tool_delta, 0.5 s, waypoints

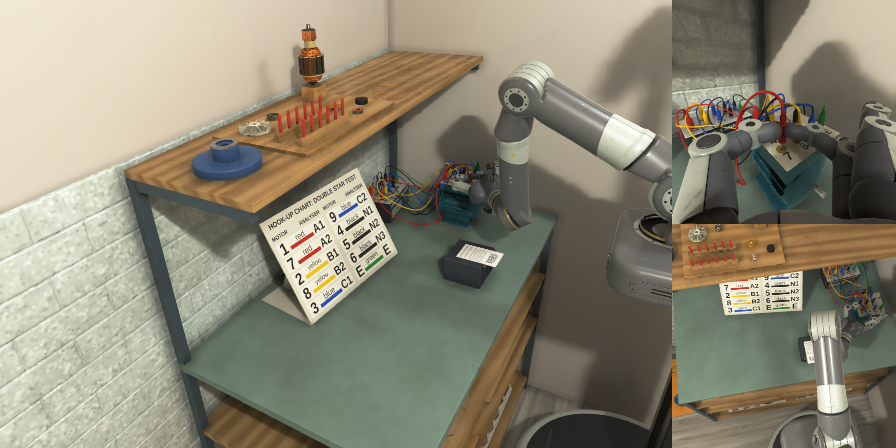R 388 723 1546, -26 0 96, 96 0 26, 3, tips 0 -15 157, 30 108 170, 0 11 160, -30 95 176. Base. Camera 910, -3 49 87, 100 6 0

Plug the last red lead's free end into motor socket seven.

R490500501500500500497t500514491i500500500m500477485r500500500 B500500500
